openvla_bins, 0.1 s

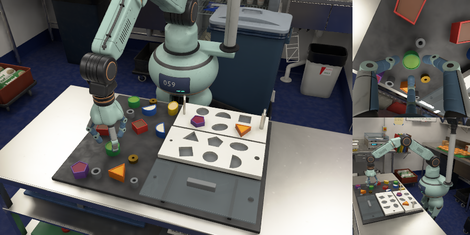R -201 71 974, 0 79 61, 99 7 -9, 56, tips 0 -37 146, 31 18 146, -31 18 147. Base. Camera 711, 0 -79 -61

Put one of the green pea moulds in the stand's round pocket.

128 130 130 128 128 128 102 128 128 128 128 128 128 128 128 128 128 128 128
